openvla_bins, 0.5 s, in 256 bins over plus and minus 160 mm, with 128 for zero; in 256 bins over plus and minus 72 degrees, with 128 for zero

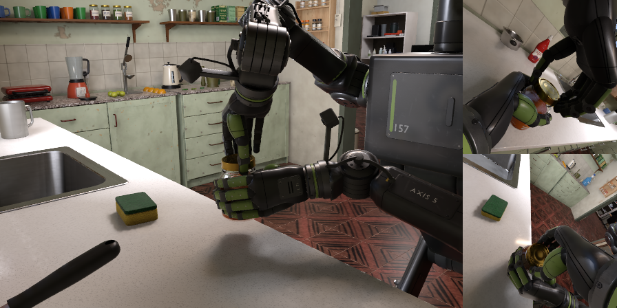R 11 13 711, 3 96 29, -22 -27 94, 53, tips 14 12 124, 20 80 125, 3 80 125, -12 74 122, -28 75 109. L -2 50 732, -72 4 69, 67 -21 71, 50, tips 16 -9 124, 20 -73 125, 4 -74 125, -13 -79 121, -29 -81 109. Camera 333, -2 -97 -26

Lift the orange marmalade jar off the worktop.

128 128 128 129 135 130 187 122 86 137 129 156 132 127 147 131 128 140 128 128 139 128 128 128 128 128 128 128 92 127 129 128 128 128 128 128 128 128 128 128 128 128 127 128
